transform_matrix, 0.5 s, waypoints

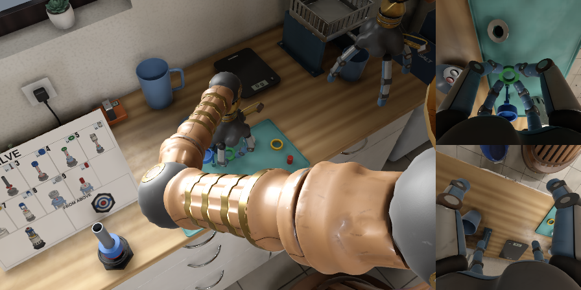R 425 -423 216, 0 1 -100, 64 77 0, 195, tips 0 -110 179, 109 0 179, 0 109 179, -109 0 179. L 623 -28 47, 1 0 -100, -88 -47 -1, 41, tips 0 31 178, 29 0 179, 0 -29 179, -31 0 179. Camera 131 458 1050, 43 -39 -81, -72 -69 -5
right matrix: -0.767 0.641 -0.001 0.425 0.641 0.767 0.005 -0.423 0.004 0.003 -1.000 0.216; gripper: 0.195; thumb: 0.000 -0.110 0.179; index: 0.109 0.000 0.179; middle: 0.000 0.109 0.179; ring: -0.109 0.000 0.179
left matrix: 0.474 -0.881 0.008 0.623 -0.881 -0.474 0.001 -0.028 0.004 -0.008 -1.000 0.047; gripper: 0.041; thumb: 0.000 0.031 0.178; index: 0.029 0.000 0.179; middle: 0.000 -0.029 0.179; ring: -0.031 0.000 0.179

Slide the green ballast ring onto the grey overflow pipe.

right matrix: -0.767 0.641 -0.001 0.424 0.641 0.767 0.005 -0.422 0.004 0.003 -1.000 0.216
left matrix: 0.483 -0.875 -0.002 0.624 -0.875 -0.483 -0.004 0.015 0.002 0.004 -1.000 0.147; gripper: 0.026; thumb: 0.000 0.021 0.173; index: 0.010 0.000 0.170; middle: 0.000 -0.011 0.170; ring: -0.012 0.000 0.170
